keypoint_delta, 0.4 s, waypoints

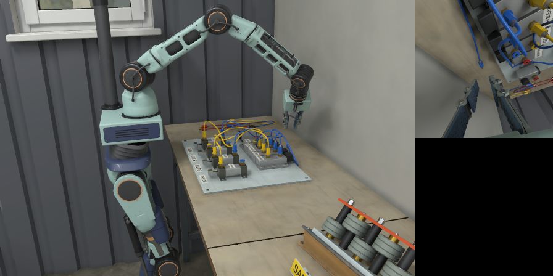R 329 476 1498, 2 80 60, -100 0 3, 28. Base. Camera 1454, -1 33 94, 100 3 0

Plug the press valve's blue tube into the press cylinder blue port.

R497556480507477524507477527 B500500500
